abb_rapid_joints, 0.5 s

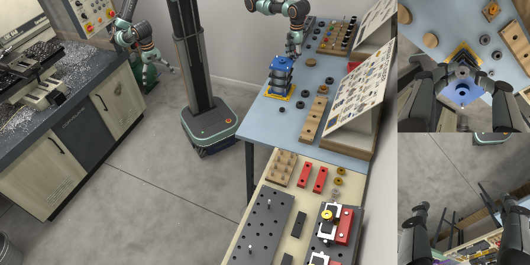R joints 7 41 118 46 -110 -70, 438 -362 1097, 12 2 -99, 0 100 2, 126, tips 0 -75 146, 12 74 147, -12 74 147. L joints 43 6 63 4 -105 166, 622 286 1046, 0 0 -100, 98 -19 0, 18, tips 0 18 145, 12 -17 146, -12 -18 146. Torso joints 892. Base. Camera 1553 -525 1866, -65 17 -74, 41 90 -15
T_ROB_R: MoveAbsJ [6.7,40.9,118.3,45.9,-110.4,-70.1], vmax, fine, tool0;
T_ROB_R: g_MoveTo 126.1;
T_ROB_R: Set_thumb [0.0,-74.9,145.6];
T_ROB_R: Set_index [11.5,73.6,146.7];
T_ROB_R: Set_middle [-11.5,73.6,146.7];
T_ROB_L: MoveAbsJ [42.6,5.7,62.7,4.4,-105.5,166.2], vmax, fine, tool0;
T_ROB_L: g_MoveTo 18.5;
T_ROB_L: Set_thumb [0.0,17.8,144.8];
T_ROB_L: Set_index [11.5,-17.4,146.0];
T_ROB_L: Set_middle [-11.5,-18.1,146.3];
Set_torso [892.2];
Set_base [0.0,0.0,0.0];

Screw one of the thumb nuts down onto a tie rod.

T_ROB_L: MoveAbsJ [42.4,5.8,63.1,4.6,-105.7,113.0], vmax, fine, tool0;
T_ROB_L: g_MoveTo 2.8;
T_ROB_L: Set_thumb [0.0,1.6,138.8];
T_ROB_L: Set_index [11.5,-5.1,141.8];
T_ROB_L: Set_middle [-11.5,-4.8,142.2];
